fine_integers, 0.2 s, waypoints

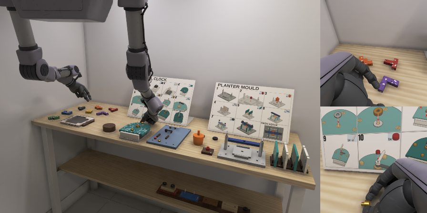R 511 -154 11, 12 63 -76, 93 -33 -13, 2, tips 16 32 125, 21 55 125, 5 43 69, -11 40 61, -27 37 56. L 531 207 135, 5 -51 -86, -97 -24 8, 15, tips 15 -25 125, 22 -67 125, 5 -43 74, -11 -40 66, -27 -37 59. Base. Camera -785 -449 511, 95 14 -28, 15 -99 2
51092,-15391,1132,-21303,-14280,-6619,239,1634,3174,12461,2111,5492,12539,500,4334,6898,-1139,3989,6109,-2706,3734,5572,53082,20662,13539,21424,-16435,5191,1460,1505,-2543,12458,2222,-6667,12544,500,-4337,7439,-1130,-4003,6609,-2701,-3744,5906,0,0,0

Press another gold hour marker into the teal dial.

50826,-15470,2418,-21325,-14319,-6627,0,1538,4266,12148,2022,4628,12205,500,4334,6558,-1140,4089,5771,-2708,3785,5287,53072,20674,13545,21425,-16436,5190,1434,1415,-2513,12415,2205,-6661,12553,500,-4363,7365,-1144,-4020,6604,-2718,-3781,5975,-18,-59,-4
